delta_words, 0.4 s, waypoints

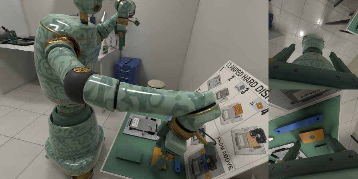R 101 376 293, -32 94 10, -29 0 -96, 84. L -63 171 878, 0 100 0, -5 0 -100, 110. Base. Camera 397, 3 47 88, 100 -7 0

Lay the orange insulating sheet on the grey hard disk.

R right 0 tipaway 0 close 4 L right 1 tipaway 0 B500500500
